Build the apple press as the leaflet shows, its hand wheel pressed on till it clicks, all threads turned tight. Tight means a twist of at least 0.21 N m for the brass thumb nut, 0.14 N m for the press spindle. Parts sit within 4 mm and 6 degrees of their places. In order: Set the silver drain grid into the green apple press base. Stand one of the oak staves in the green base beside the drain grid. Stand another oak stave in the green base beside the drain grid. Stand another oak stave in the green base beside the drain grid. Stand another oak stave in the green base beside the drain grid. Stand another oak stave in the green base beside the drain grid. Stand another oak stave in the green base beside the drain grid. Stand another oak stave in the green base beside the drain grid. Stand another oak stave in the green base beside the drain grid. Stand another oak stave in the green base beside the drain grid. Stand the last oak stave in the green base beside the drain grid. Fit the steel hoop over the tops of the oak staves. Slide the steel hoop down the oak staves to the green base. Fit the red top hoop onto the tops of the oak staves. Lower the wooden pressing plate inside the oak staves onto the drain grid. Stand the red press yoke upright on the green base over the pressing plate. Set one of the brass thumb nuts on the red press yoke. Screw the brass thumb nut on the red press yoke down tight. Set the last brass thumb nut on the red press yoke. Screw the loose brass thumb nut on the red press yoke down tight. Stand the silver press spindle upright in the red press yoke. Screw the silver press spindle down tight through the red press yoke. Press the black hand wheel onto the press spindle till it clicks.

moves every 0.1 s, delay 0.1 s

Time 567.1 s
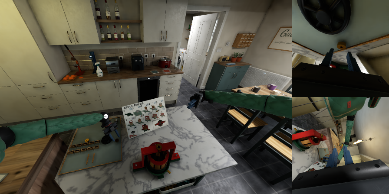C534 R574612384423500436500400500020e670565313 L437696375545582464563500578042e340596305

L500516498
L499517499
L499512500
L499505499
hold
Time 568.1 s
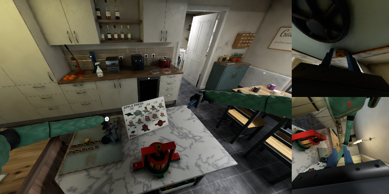C534 R575612384423500436500400500020e671565313 L437703375545582464563500578042e342600305

R538498478500506500500 L501476498500501500462
R543499475500507500500 L506461497501502500500e499484507
R543499474500508500500 L514452496500504500500e502480511
R538498478500507500500 L526452493500508500500e509484517
R531498483500505500500 L537459491500511500500e518491523
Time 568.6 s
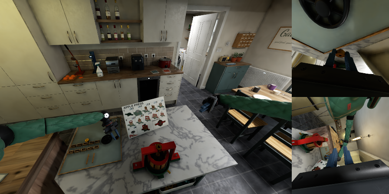C534 R594612374416500445500400500020e682564293 L440690374544582463565500576029e340593306

R518499489500503500500 L545470489499513500500e526495529
R507499495 L549476488499514500500e532497533
L552478487500515500500e536497535
L552479486500515500500e538498534
L552478486500515499500e540498533
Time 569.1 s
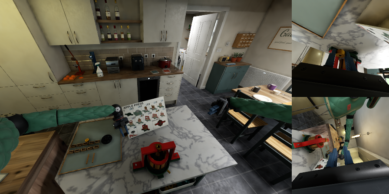C534 R603612370413500450500400500020e686564285 L463674369534582454580500559029e350588319

L551478486500514499500
L552477485500515499500
L551478486500515500500
L551479487500515500500e552497531
L551479487500514500500e554494530
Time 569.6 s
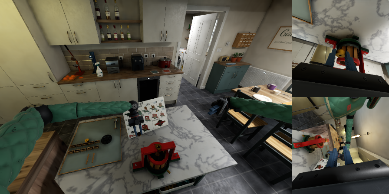C534 R602612369414500450500400500020e686564284 L489664363521582447593500536029e369587334

L552479487500514500500e557495528
L552479487500515500500e559495526
R499498498 L552478487500515499500
L550478487500514500500
L551480487500515500500
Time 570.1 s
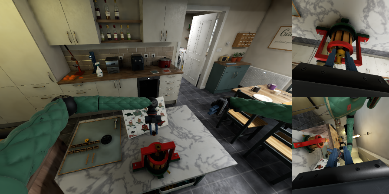C535 R602612369414500450500400500020e685564284 L516654357506582443599500511029e395582347

L552482487500515500500e569495516
L553489487500515499500e569497512
L553498487501515499500
L549514488501514500500
L540530490500512500500
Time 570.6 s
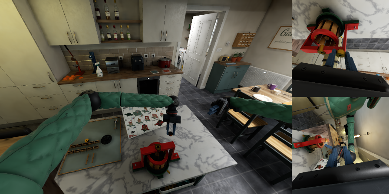C534 R602612369414500450500400500020e685564284 L543648351491582443599500484029e426580354

L527544493500508500500e549526494
L516553495501505499500e537530492
L508555497501502499500e529531491
L501556498e522533490
L500552498
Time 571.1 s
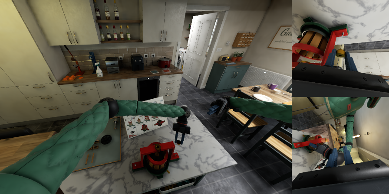C534 R601612369414500450500400500020e684564284 L556670349483582445596500471029e445592352

L499541499
L499528499
L499512499
hold
hold
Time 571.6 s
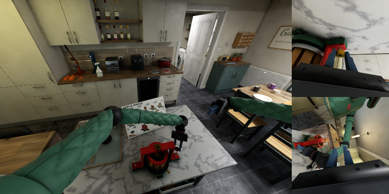C534 R601612369414500450500400500020e684563284 L557689348483582445596500471029e449603348

hold
L499498499500501500500
L499498497
L497499490
L494501483
